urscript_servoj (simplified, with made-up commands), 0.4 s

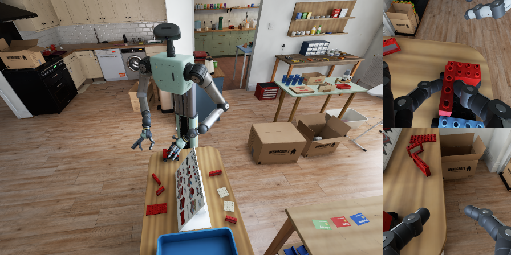R joints -8 30 -45 110 7 -30 107, 461 -37 919, 70 44 -57, 55 -84 3, 47, tips 0 -33 144, 23 102 129, 0 31 146, -23 102 129. L joints -28 28 -5 113 -40 -17 101, 382 139 906, 50 -61 -62, -78 -62 -3, 9, tips 0 16 144, 23 -85 143, 0 -11 146, -23 -85 143. Torso joints 921. Base. Camera 1146 782 1883, -69 -40 -61, -48 88 -3
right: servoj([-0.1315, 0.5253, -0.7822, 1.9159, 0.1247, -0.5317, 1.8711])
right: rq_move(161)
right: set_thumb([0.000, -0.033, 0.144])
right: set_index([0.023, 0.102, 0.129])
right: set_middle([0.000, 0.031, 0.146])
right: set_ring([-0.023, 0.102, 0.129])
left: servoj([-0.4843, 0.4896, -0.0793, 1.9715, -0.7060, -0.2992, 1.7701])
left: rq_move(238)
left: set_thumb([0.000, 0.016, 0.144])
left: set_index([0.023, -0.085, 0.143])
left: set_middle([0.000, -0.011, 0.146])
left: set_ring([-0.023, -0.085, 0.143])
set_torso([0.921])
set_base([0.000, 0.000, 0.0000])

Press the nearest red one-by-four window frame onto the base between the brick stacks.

right: rq_move(160)
right: set_index([0.023, 0.103, 0.130])
right: set_ring([-0.023, 0.103, 0.130])
left: servoj([-0.4914, 0.4765, -0.0740, 1.8951, -0.6887, -0.1830, 1.7099])
left: rq_move(255)
left: set_thumb([0.000, -0.008, 0.132])
left: set_index([0.023, -0.089, 0.140])
left: set_middle([0.000, 0.027, 0.121])
left: set_ring([-0.023, -0.090, 0.139])
set_base([0.000, 0.000, -0.0001])
